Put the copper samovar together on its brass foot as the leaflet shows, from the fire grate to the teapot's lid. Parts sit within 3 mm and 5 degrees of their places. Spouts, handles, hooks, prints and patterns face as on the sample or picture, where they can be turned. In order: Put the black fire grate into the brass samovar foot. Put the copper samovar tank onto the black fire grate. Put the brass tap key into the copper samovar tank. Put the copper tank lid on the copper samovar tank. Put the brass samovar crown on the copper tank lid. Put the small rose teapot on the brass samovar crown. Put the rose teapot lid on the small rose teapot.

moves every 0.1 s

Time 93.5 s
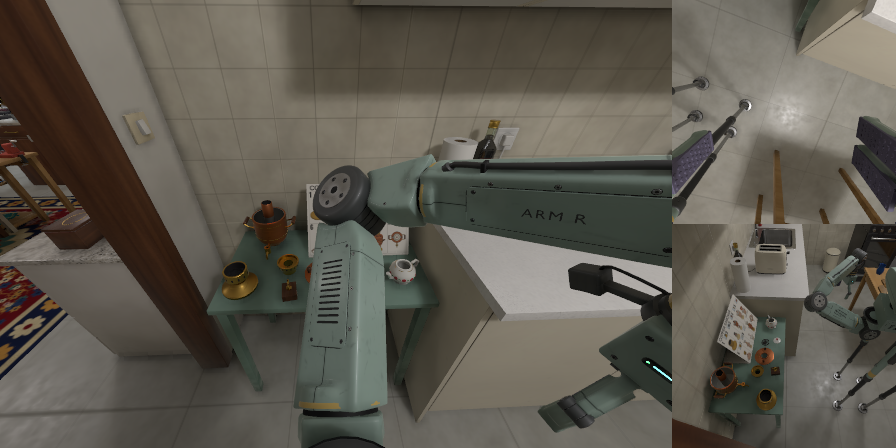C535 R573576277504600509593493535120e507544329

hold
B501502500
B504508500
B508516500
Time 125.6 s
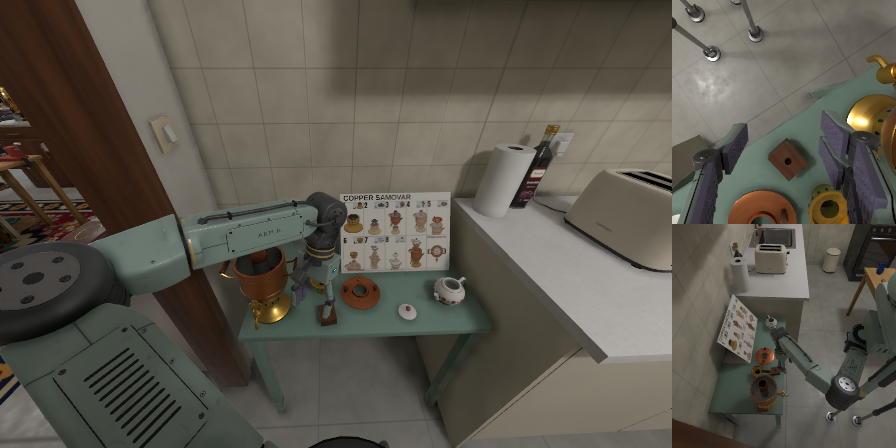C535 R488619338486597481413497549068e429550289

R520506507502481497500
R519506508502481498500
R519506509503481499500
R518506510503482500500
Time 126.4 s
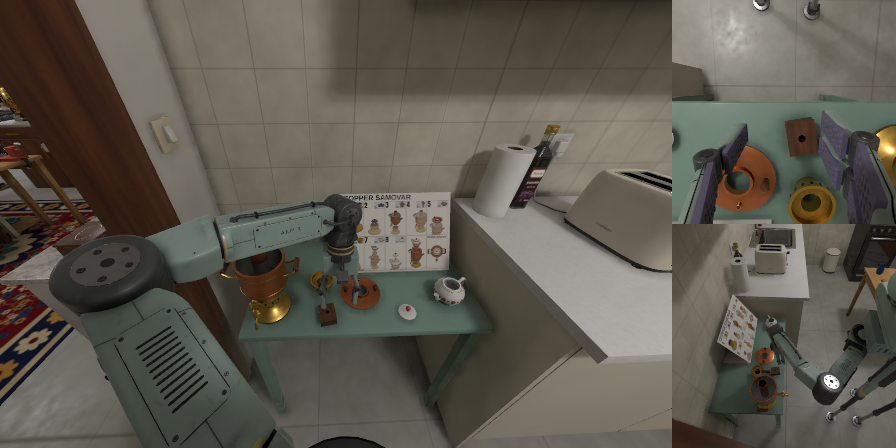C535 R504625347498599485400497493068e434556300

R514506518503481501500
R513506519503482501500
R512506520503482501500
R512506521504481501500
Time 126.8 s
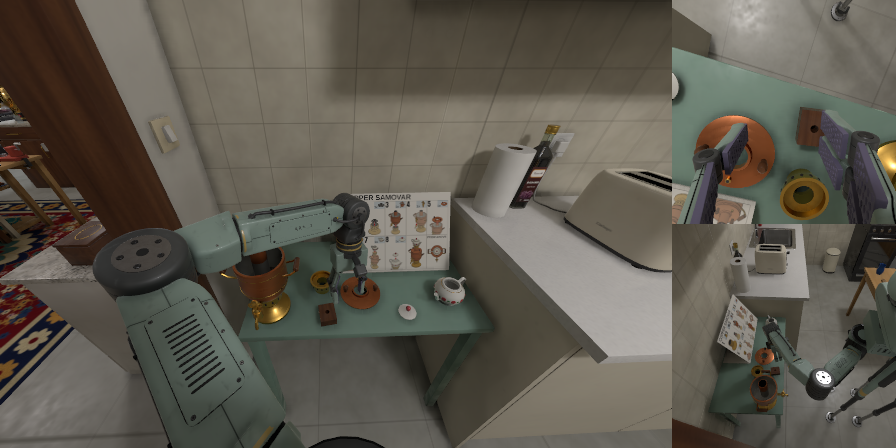C535 R510627355500599489406496465068e439557306

R512506522504482501500e513496512
R511506522503482501500
R511505522503481501500
R512506522503481501500
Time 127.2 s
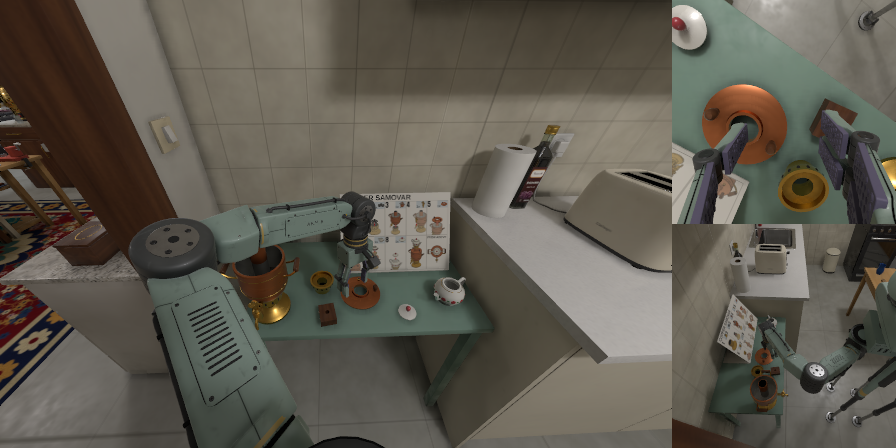C535 R515630365501600493420497440068e445556312

R512506522503482501500
R511506522503482501500
R510506521504482501500e516498511
R509507518503484501500
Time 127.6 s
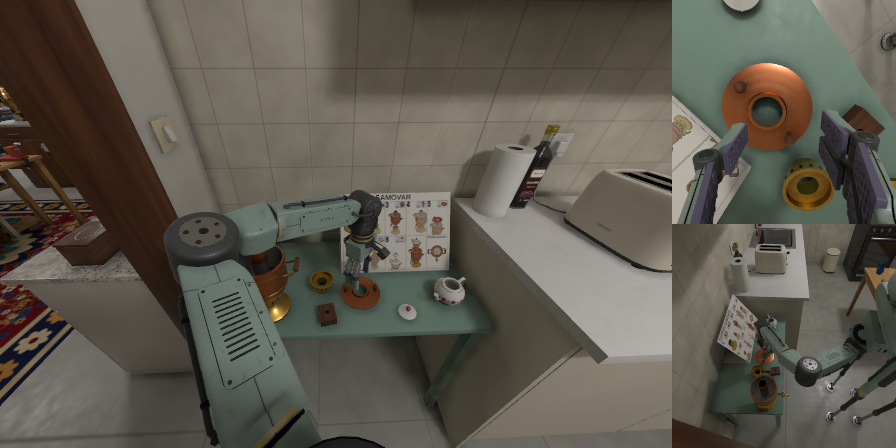C535 R520633374500600498440499420068e452557317

R507509512502489501500
R504511507501495501500
R501508503
hold
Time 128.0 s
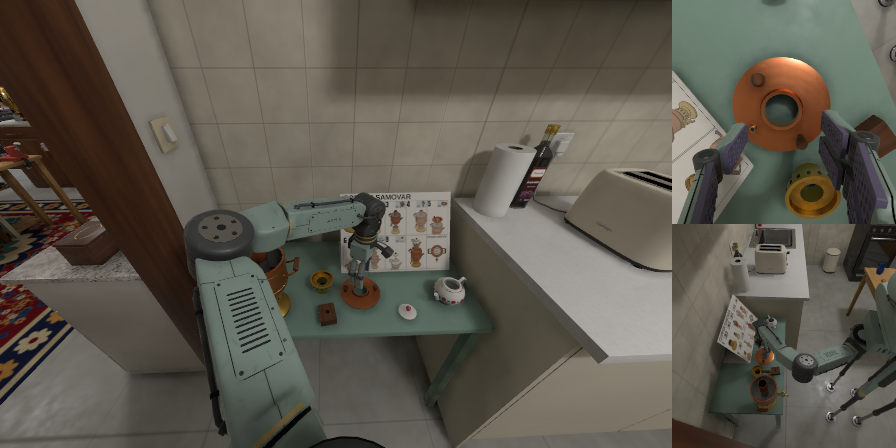C535 R522636378499600499448499414068e455558320

hold
hold
R501511501501500499500
R501522502
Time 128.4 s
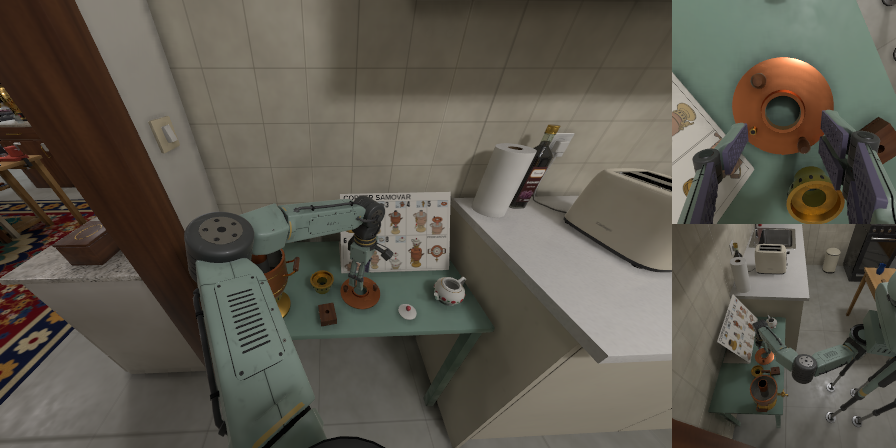C535 R522640378500600500448500414068e455559320

R501529502e502512505
R501530501
R500524500
R500517500500499500473
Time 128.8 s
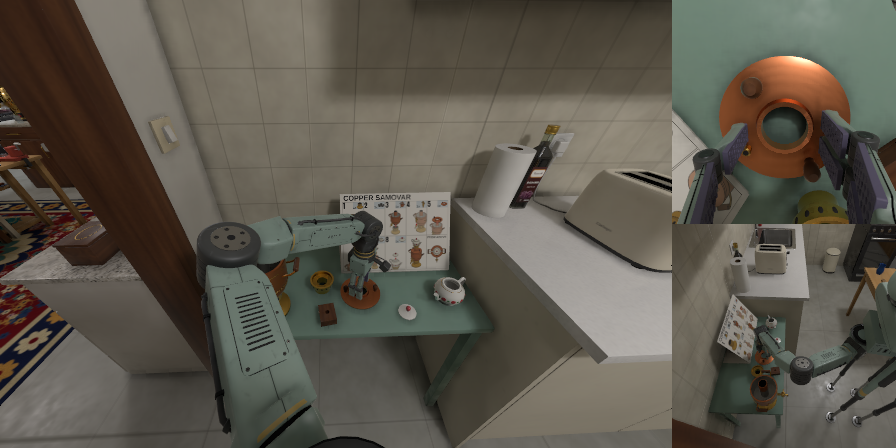C535 R522651379500600500448500414068e456565322

R500509500
hold
hold
R500500500
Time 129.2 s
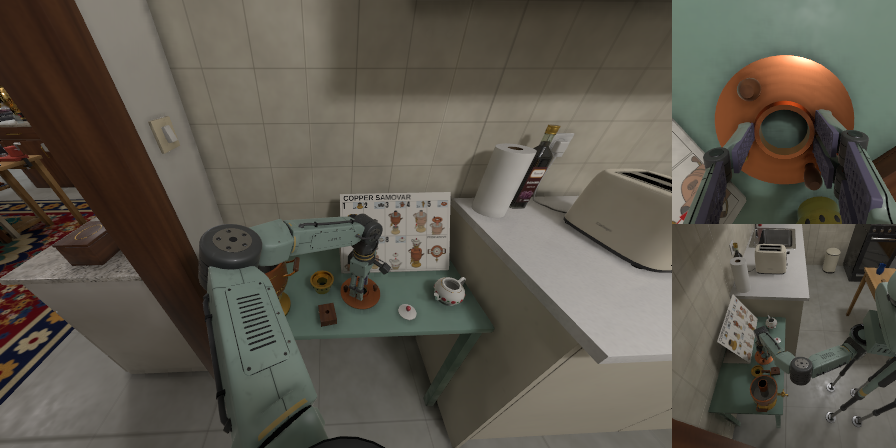C535 R522653379500600500449500414056e456567323

hold
hold
hold
hold
R500488500
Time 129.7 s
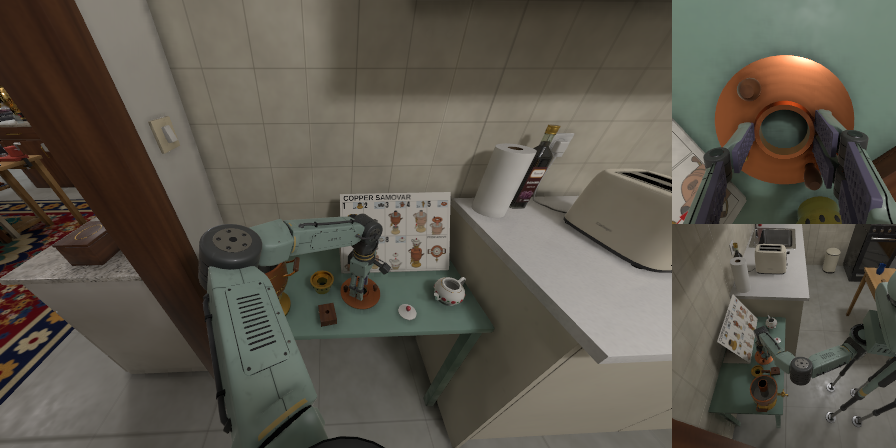C535 R522653378500600500449500414056e456567323

R500474500e498485495
R499461500e498478493
R497455499500501500500e497478492
R494453499500502500500e496477490
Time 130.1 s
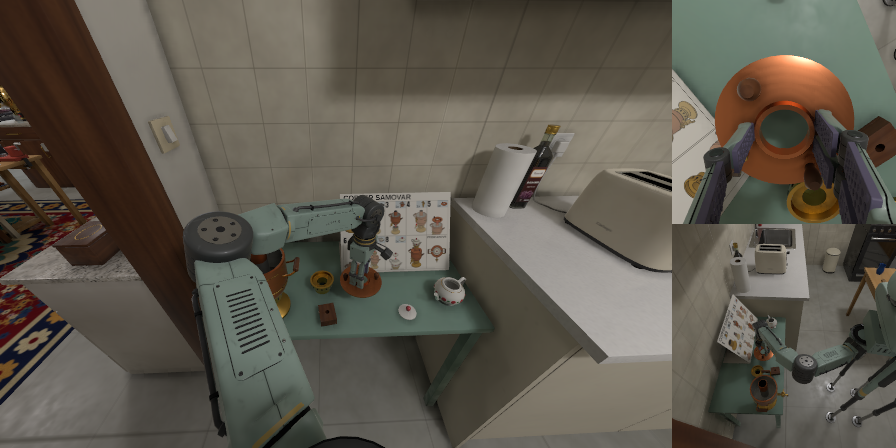C535 R521635378500600501448501415056e455559320

R491457498500504500500e495480489
R491468499500509500500e494487491
R492478499500515500500e495493494
R492482499500519500500e495496495
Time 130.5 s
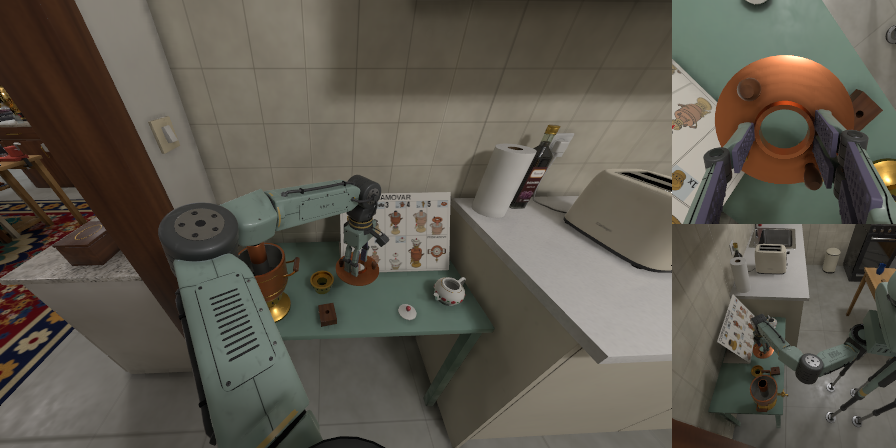C535 R518622378500600501434501425056e452553316

R491483498499519500500e494499495
R490483498500518500500e492508497
R489484498500518500500e490510496
R489484498500519500500e492504495
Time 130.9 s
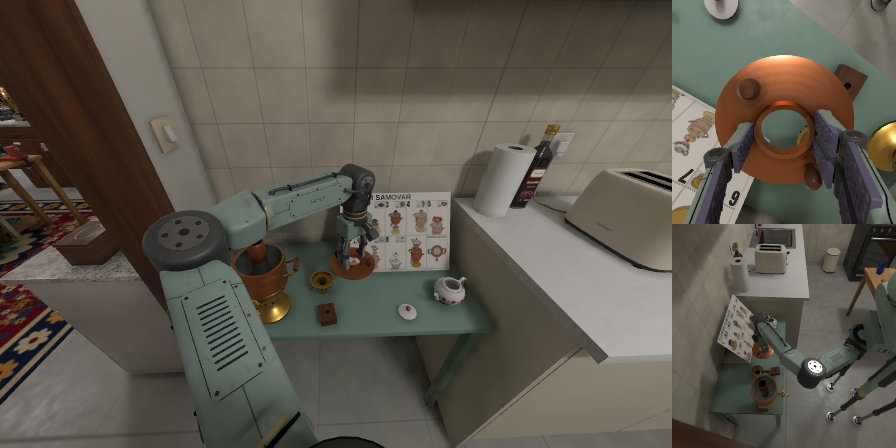C535 R513615377501600500416501446056e448555314

R488483498500519500500
R487483498500518500500
R487483498500518500500
R487484497500519501500
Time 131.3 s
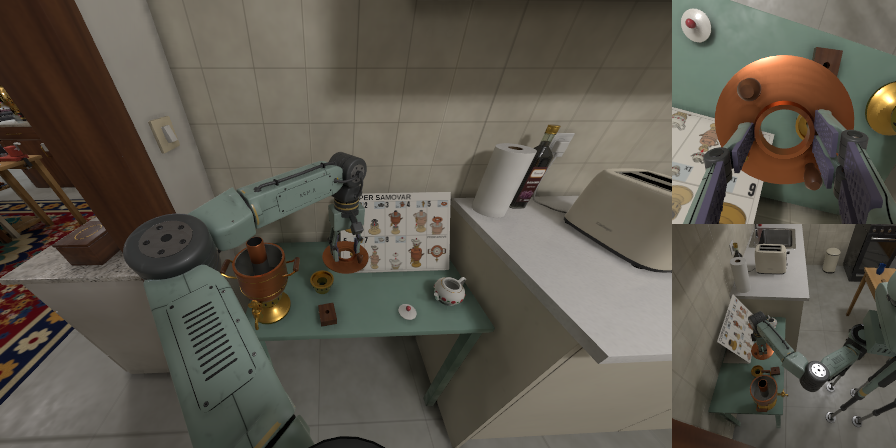C535 R508608376501600500404501472056e445554311

R488484497500519501500
R488483498500518500500
R488483498500518500500e496495494
R488484498500518500500e496495494
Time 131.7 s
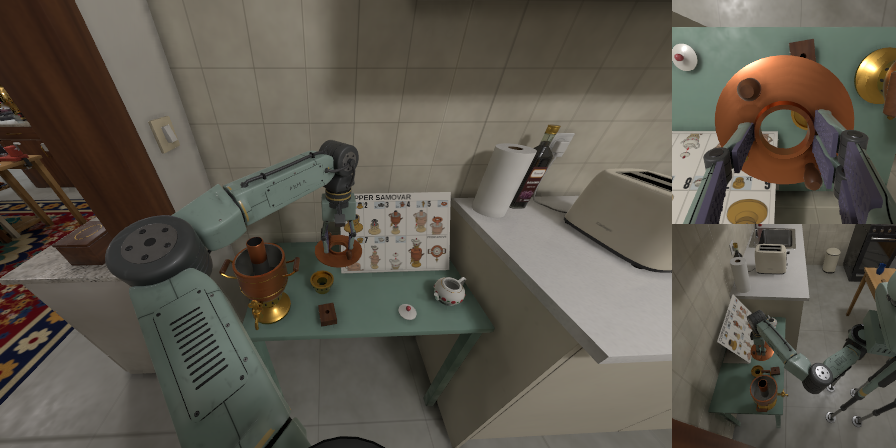C535 R502601375501600500400501501056e443553308

R488484497500519500500e496496494
R488484497500518500500
R487484498500518500500e497492493
R487484498500519500500e498491493
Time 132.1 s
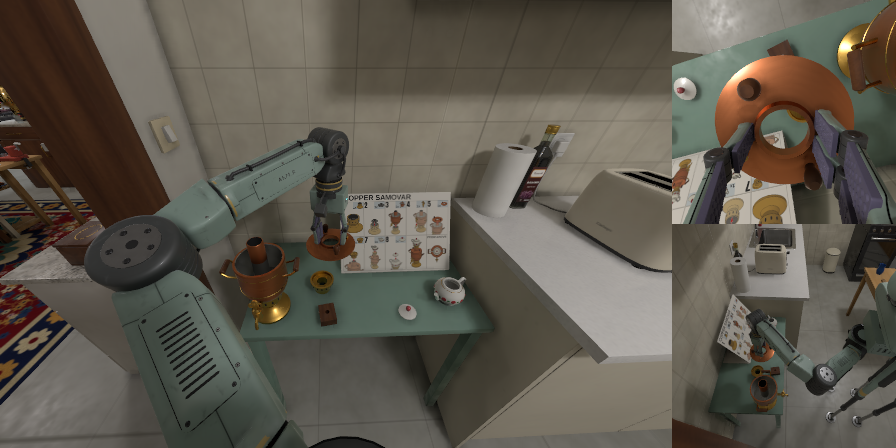C535 R497594374501600500404501529056e441551305

R487484498500519501500e497495494
R487485497500519501500e496499495
R487486497500518500500e496499495
R486487497500518500500e496499495
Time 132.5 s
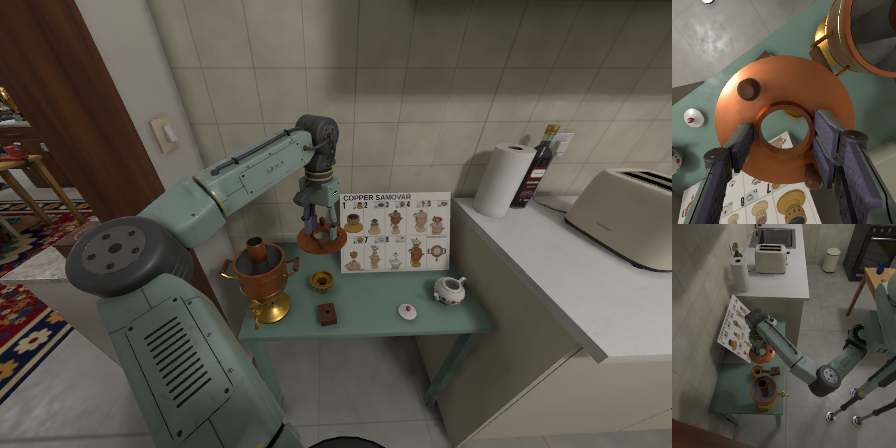C535 R491588373500600500416501554056e439550303

R485487498500518500500e496500495
R485488498500519500500e496500495
R485489497500519500500
R484490496500518501500
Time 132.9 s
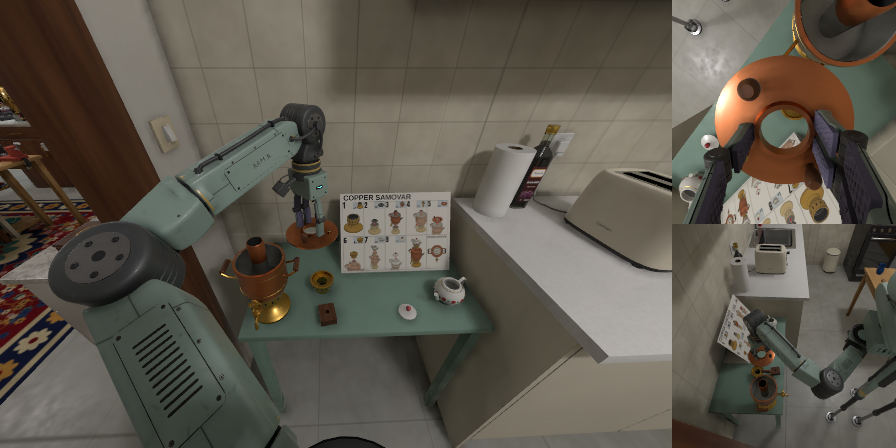C535 R484583372500600500435501576056e437550301

R483491497500518501500
R483492497500519500500
R483493497500518500500e495496491
R483494497500518500500e495493489
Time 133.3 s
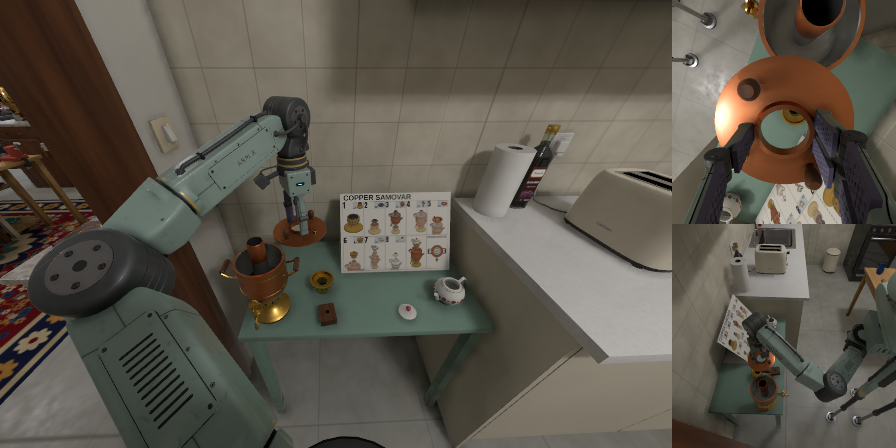C535 R477579370500600500459500591056e435551298

R482494497500519500500e495496491
R481495497500519500500e496493490
R481496496500518501500e496492488
R481496496500518501500e495497490
